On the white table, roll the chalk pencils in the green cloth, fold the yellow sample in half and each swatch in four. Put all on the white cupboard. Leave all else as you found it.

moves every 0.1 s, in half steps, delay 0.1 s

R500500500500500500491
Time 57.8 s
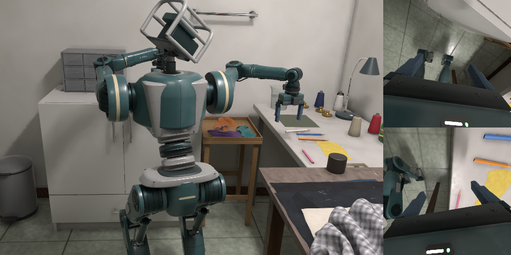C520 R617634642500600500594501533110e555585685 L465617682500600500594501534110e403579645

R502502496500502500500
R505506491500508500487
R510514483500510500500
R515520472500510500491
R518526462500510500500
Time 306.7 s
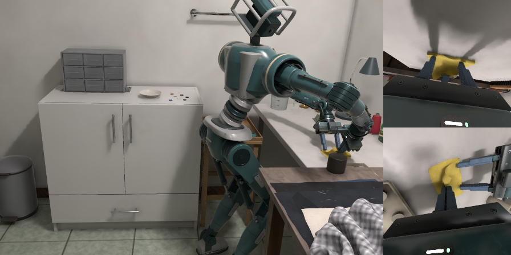C520 R671657609496584554490446583002e627574533 L668661624505577436600500507053e624611721

L500504500
hold
hold
L500500500500500500503
L500500500500500500503
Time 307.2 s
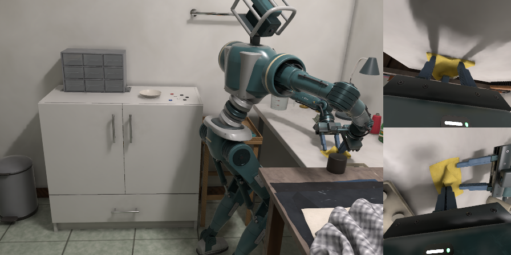C520 R671657609496584554490446583002e627574533 L668662624505577436600500507053e624611721

L500500500500500500503
L500500500500500500497
hold
hold
hold
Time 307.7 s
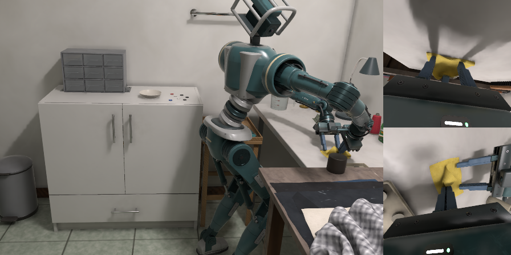C520 R671657609496584554490446583002e627574533 L668662624505577436600500507053e624611721

L500504500
L500506500
hold
L500504502500500500503
hold
L500504500502500500497
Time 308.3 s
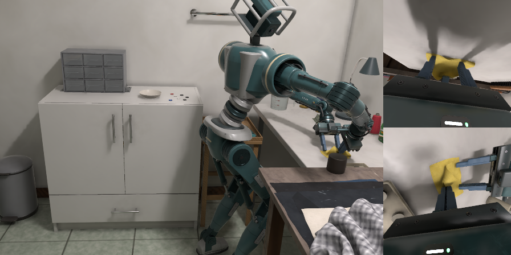C520 R671657609496584554490446583002e627574533 L668663624505576436600500507056e624611721

hold
hold
R500502496
R501504494
R501506492
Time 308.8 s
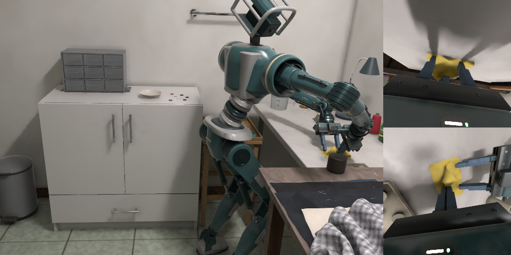C520 R671657609496584554490446583002e627574533 L668663624505577436600500507053e624611721

R501508490 L500504502500500500503
R501510490
R501512492
R499510492 L500504500502500500497
R499508494
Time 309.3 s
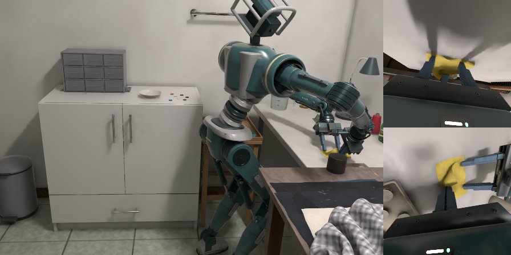C520 R671660606496584554490446583002e627574533 L668663624505576436600500507056e624611721

hold
L500504502500500500500
hold
hold
L500504500500500500503
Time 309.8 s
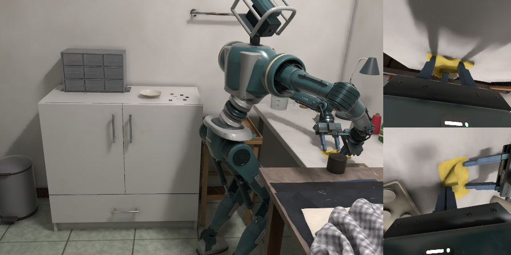C520 R671661606496584554490446583002e627574533 L668663624504576436600500507053e624611721

hold
hold
R500500496500502500500 L500504502502500500497
R499500494500504502500
R499500492500504504500
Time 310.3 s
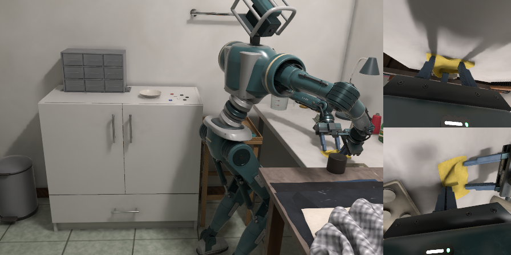C520 R671661605497584554491446583002e627574533 L668663624504576436600500507054e624611721

R501500492500504504500
R499500492500504502500
R499500494500504502500
R500500496 L500504500500500500503
hold
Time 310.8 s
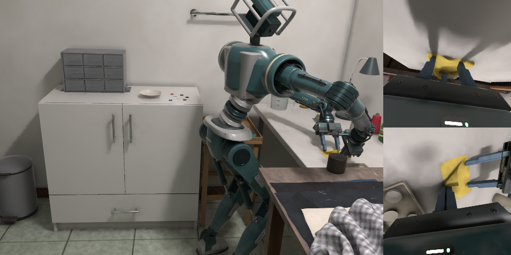C520 R670661603497584555496445584002e626573532 L668663624505576436600500507053e624611721

L500504500502500500497
hold
L500504502500500500490
hold
L500504502500500500510
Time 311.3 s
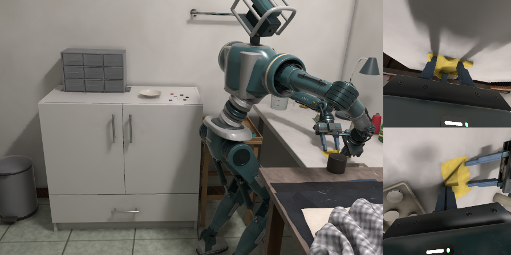C520 R670661603496584555496445584002e625573532 L668663624504576436600500507045e624611721

hold
hold
L500504500
hold
R500502502498500500500
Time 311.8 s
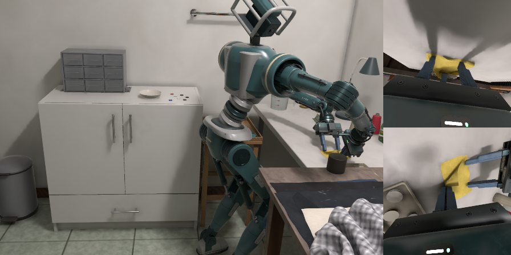C520 R670661603496584555496445584002e625573532 L668663624504576435600500507055e624612721

R500504504494500499500
R498506504492500499500
R498504504494500499512
hold
R500502500
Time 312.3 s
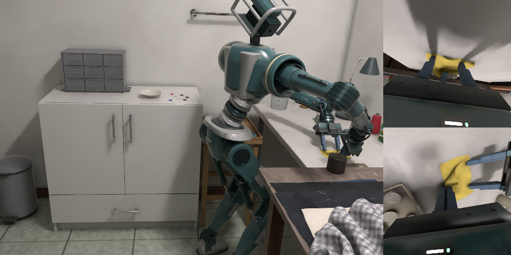C520 R670661604497586550495449586007e627574533 L668663624504576435600500507055e624612721

hold
hold
R501498494496500500500
R502494486494500501500
R502490484494500499500
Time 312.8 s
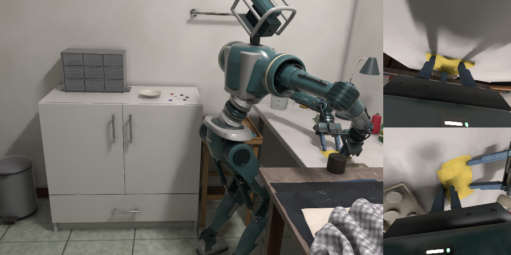C520 R670661603497587549495451587014e626574533 L668663624504576435600500507055e624612721

R500490484492500499503
R499486492488500499500
R500480500484500500500
R500476504482500500500
R501474506482500498500
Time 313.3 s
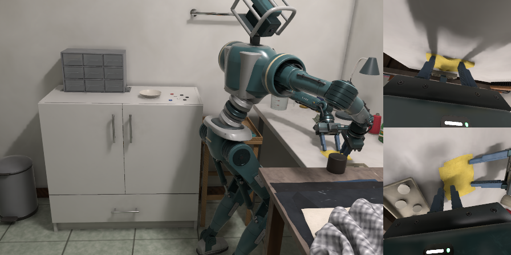C520 R670657601497592539495461592017e625572532 L668663624504576435600500507055e624612721

R499478506482500498500
R500484504484500498500
R500492502490500499500
hold
hold
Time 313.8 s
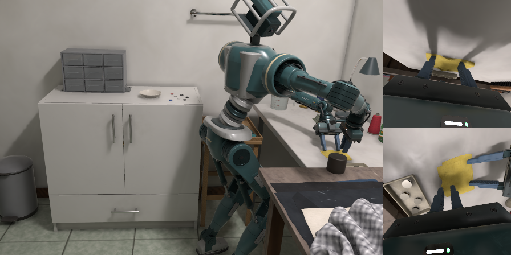C520 R670652602499596526495474596017e627573533 L668663624504576435600500507055e624612721

L500496504
L499488506
L499478508
L499472512
L499470522502500500500
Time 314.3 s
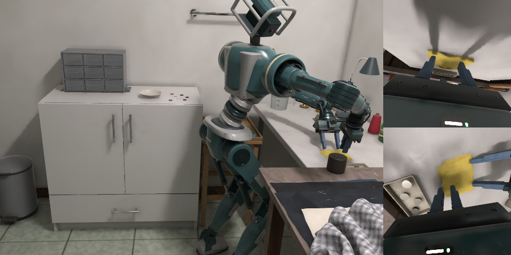C520 R670653602499596526495474596017e627573533 L668659626505576436600500507055e624610723

R500502500498500500500 L496472533504500500500
R499506506492500501500 L493470545
R500510514486500500500 L491472556502500502500
R501514524484500498500 L489476564504500502500
R500520530484500498500 L490480566504500502497
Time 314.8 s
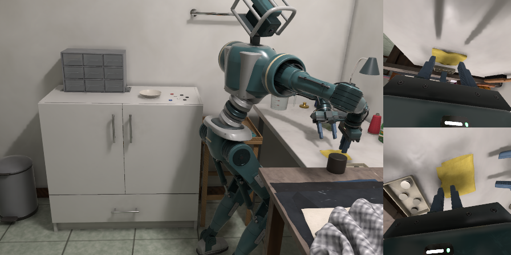C520 R670654604499598519495481598017e631575534 L666651638505578438600500508055e624606733

R500522530484500498500 L488484566506500501500
R499522524484500498500 L486486566512500501495
R498522516486500498500e537514526 L482490569514500502500e490468548
R499520508490500499500 L480492571514500502500
R502516504492500499500 L478492573514502502500
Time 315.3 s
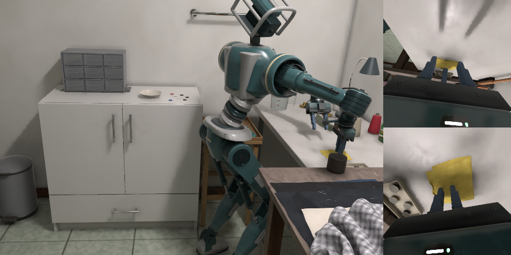C520 R670660610500600505495495600017e642582541 L662647656505584445600500508050e620600748

R498516502492500499500 L475494576514502502495
R498514502 L475494578512500501500
R500510500498500500500 L473494578512500501500
R502508500 L473494576514500502500
R500506500 L471496574514500502495
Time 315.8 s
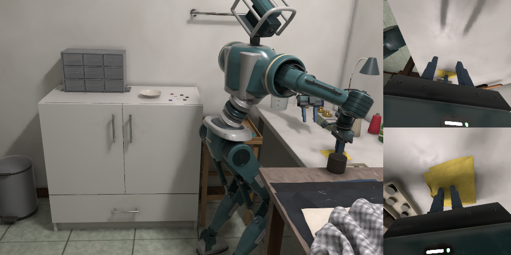C520 R670664611501600500495500600017e646584544 L655645678504590456600500508045e612594762

L471496574514500502500
R500502500500500500497 L471496574514500502500
R500502502500500500509 L469496574514500502500
R498500504 L465496577512502501497
R497502506 L457496580512502501500
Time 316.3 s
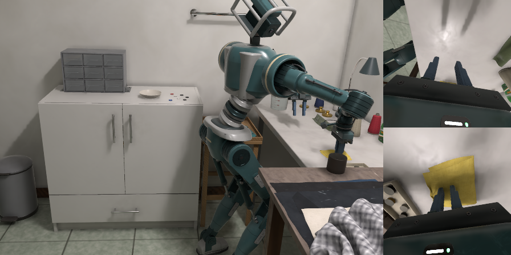C520 R670664611501600500495500600016e646584545 L647644698503595469600500508037e601588774

R497502508 L451496582512500503500
R495500511 L450494585512500503500e430474537
R495502511 L449496583512500501496
R497502510 L451496578512500501500
R497500510 L454496572512500503500
